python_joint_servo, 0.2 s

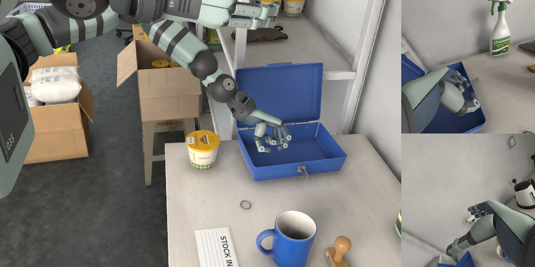R joints 151 44 81 121 66 20 74, 504 -103 546, 66 75 -9, 73 -66 -17, 81, tips 13 -10 103, 18 89 104, 3 90 105, -11 90 102. L joints 104 32 44 82 7 7 -12, 659 137 88, 13 -58 -81, -98 -20 -2, 8, tips 15 -24 90, 15 -53 91, 5 -36 62, -8 -34 56. Torso joints 738. Camera 402 -622 680, 8 82 -57, 100 -9 1
right.servo_j([2.637, 0.770, 1.413, 2.115, 1.150, 0.345, 1.287])
right.gripper.move(0.081)
right.move_thumb(0.013, -0.010, 0.103)
right.move_index(0.018, 0.089, 0.104)
right.move_middle(0.003, 0.090, 0.105)
right.move_ring(-0.011, 0.090, 0.102)
left.servo_j([1.807, 0.564, 0.765, 1.426, 0.125, 0.126, -0.215])
left.gripper.move(0.008)
left.move_thumb(0.015, -0.024, 0.090)
left.move_index(0.015, -0.053, 0.091)
left.move_middle(0.005, -0.036, 0.062)
left.move_ring(-0.008, -0.034, 0.056)
torso.move(0.738)

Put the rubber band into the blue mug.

right.servo_j([2.636, 0.770, 1.413, 2.114, 1.150, 0.345, 1.286])
left.servo_j([1.811, 0.564, 0.792, 1.573, 0.101, 0.279, -0.202])
left.gripper.move(0.007)
left.move_thumb(0.014, -0.024, 0.090)
left.move_index(0.015, -0.052, 0.091)
left.move_middle(0.006, -0.036, 0.062)
